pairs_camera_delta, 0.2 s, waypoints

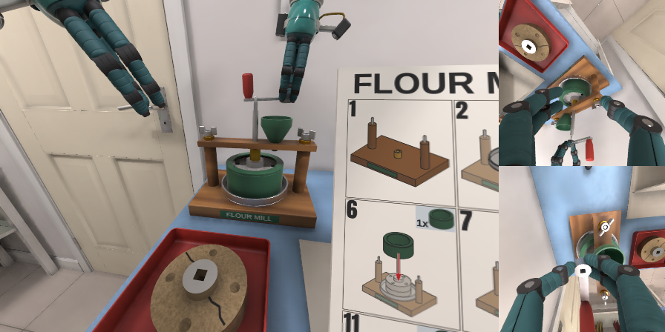R 85 -157 363, -11 90 43, -20 40 -89, 13, tips 0 -17 144, 12 11 146, -12 15 147. L -154 -98 241, 35 72 60, -59 -33 74, 55, tips 0 36 146, 12 -36 147, -12 -36 146. Base. Head -14 24. Camera 1065, 0 -91 -41

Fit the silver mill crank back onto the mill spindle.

R: position x=-40 y=-17 z=-29 rotation rx=+0.5 ry=-2.4 rz=+0.6 grip=-13 thumb thumb_x=+0 thumb_y=+20 thumb_z=-10 index index_x=+0 index_y=-13 index_z=-6 middle middle_x=+0 middle_y=-21 middle_z=-10 | L: position x=+0 y=+0 z=+0 grip=-1 thumb thumb_x=+0 thumb_y=+0 thumb_z=+0 index index_x=+0 index_y=+0 index_z=+0 middle middle_x=+0 middle_y=+0 middle_z=+0 | base forward=+0 left=+0 turn_left=+0.0
